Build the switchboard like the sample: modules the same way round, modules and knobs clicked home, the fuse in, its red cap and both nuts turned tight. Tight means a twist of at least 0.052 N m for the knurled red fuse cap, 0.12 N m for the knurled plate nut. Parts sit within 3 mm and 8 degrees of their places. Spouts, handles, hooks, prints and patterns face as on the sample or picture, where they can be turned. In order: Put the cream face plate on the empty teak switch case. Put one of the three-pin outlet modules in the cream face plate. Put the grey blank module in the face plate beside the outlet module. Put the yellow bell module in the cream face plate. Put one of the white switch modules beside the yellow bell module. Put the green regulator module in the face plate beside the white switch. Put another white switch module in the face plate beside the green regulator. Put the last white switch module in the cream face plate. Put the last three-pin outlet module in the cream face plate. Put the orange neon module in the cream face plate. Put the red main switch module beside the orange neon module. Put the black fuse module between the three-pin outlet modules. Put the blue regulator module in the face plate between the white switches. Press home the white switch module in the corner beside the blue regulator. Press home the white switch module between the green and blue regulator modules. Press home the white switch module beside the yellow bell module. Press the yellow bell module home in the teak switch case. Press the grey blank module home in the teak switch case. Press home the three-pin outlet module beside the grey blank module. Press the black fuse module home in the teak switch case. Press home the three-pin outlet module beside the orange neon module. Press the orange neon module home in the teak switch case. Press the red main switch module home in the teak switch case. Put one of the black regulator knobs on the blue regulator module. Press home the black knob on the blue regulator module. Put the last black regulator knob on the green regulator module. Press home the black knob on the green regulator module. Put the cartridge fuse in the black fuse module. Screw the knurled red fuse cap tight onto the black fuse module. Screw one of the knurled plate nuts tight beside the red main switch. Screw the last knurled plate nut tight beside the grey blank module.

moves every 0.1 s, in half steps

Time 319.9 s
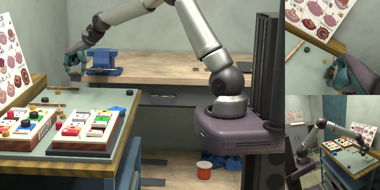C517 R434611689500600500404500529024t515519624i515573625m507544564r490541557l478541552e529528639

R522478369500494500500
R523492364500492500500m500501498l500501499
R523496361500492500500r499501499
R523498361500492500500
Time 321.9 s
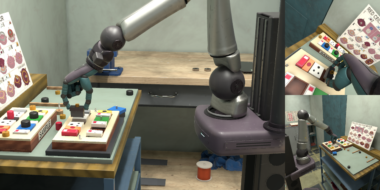C517 R451611582500600500400500509025t515519624i515573625m507545562r490543556l478542551e553514600

hold
hold
hold
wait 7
R502500504501500501500
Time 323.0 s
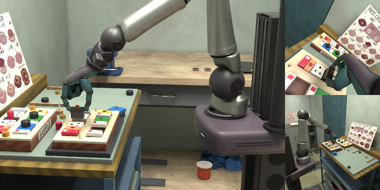C517 R451612581501600499400501509025t515519624i515573625m507545562r490543556l478542551e552514599

Rt503518496r500501500
hold
R502498504
hold
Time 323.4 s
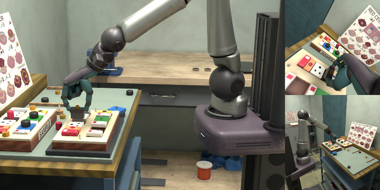C517 R451612582500600500400500509025t517519624i515573625m507545562r490543556l478542551e552514599

hold
hold
R503502503500496500500
R502506504500492500500t500518496
R502516504
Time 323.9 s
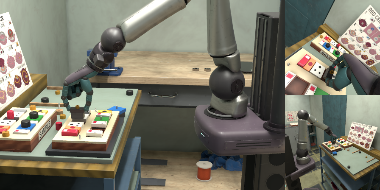C517 R451612582500600500400500507025t517519624i515573625m507545562r490543556l478542551e552514600

R501522501
R501524501
R501520501
R503514503500500500500
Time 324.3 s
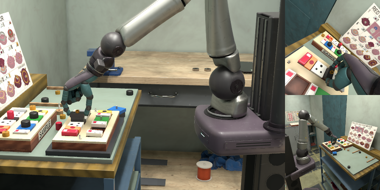C517 R451616582500600500400500505025t516519624i515573625m507545562r490543556l478542551e550514599

R503510503
R503508503
R501508501
hold
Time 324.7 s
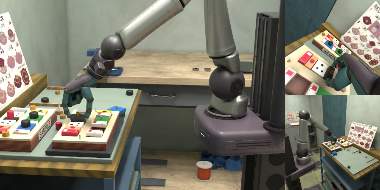C517 R451618582501600500400500505025t516519624i515573625m507545562r490543556l478542551e549515598

hold
hold
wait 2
R503504503t501525493i503476493m500500501
R503512503t501528492i503473492
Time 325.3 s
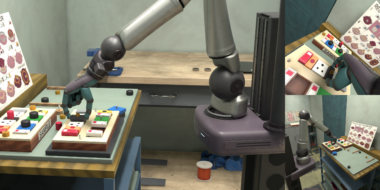C517 R451619582500600500400500505024t516520624i515573625m507545562r490543556l478542551e549515598

R503516503t501529492i503472492
R501516501i504472491
R501516501
R501510501t501522495i503478495
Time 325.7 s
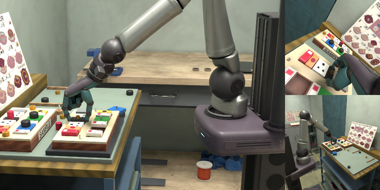C517 R451621582500600500400500506024t516520624i515573625m507545563r490543556l478542551e547515597

R503500503t500508499i500493499
R503494503t500499500i499501500
Rt500497500i500503500
Rt500495500i500505500
